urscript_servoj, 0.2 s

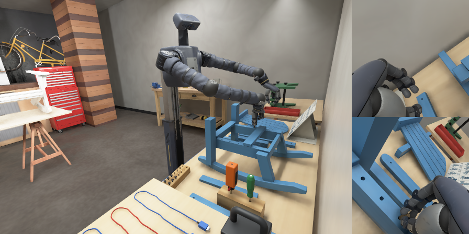R joints 59 -3 -83 46 98 -56 -68, 515 129 230, 0 0 -100, -24 97 0, 0, tips 15 39 124, 24 53 125, 6 53 125, -10 40 64, -21 39 57. L joints 61 56 -75 103 43 -60 54, 583 264 357, 0 0 -100, -100 2 0, 17, tips 15 -31 124, 24 -62 125, 6 -63 125, -10 -40 66, -21 -39 60. Torso joints 880. Base. Camera 817 -1048 664, -62 73 -30, 77 63 -7
servoj([1.0379, -0.0505, -1.4540, 0.8035, 1.7041, -0.9777, -1.1941]) # right
rq_move(255) # right
set_thumb([0.015, 0.039, 0.124]) # right
set_index([0.024, 0.053, 0.125]) # right
set_middle([0.006, 0.053, 0.125]) # right
set_ring([-0.010, 0.040, 0.064]) # right
set_little([-0.021, 0.039, 0.057]) # right
servoj([1.0631, 0.9720, -1.3007, 1.7921, 0.7551, -1.0500, 0.9367]) # left
rq_move(210) # left
set_thumb([0.015, -0.031, 0.124]) # left
set_index([0.024, -0.062, 0.125]) # left
set_middle([0.006, -0.063, 0.125]) # left
set_ring([-0.010, -0.040, 0.066]) # left
set_little([-0.021, -0.039, 0.060]) # left
set_torso([0.880])
set_base([0.000, 0.000, 0.0000])

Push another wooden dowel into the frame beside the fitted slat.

servoj([1.0323, -0.0554, -1.4534, 0.7933, 1.7023, -0.9745, -1.2011]) # right
set_thumb([0.015, 0.041, 0.124]) # right
set_index([0.024, 0.052, 0.126]) # right
set_middle([0.006, 0.052, 0.125]) # right
set_ring([-0.010, 0.040, 0.063]) # right
servoj([1.0632, 0.9711, -1.3008, 1.7901, 0.7559, -1.0492, 0.9356]) # left
rq_move(209) # left
set_index([0.024, -0.063, 0.125]) # left
set_ring([-0.010, -0.040, 0.067]) # left
set_base([0.000, 0.000, 0.0001])
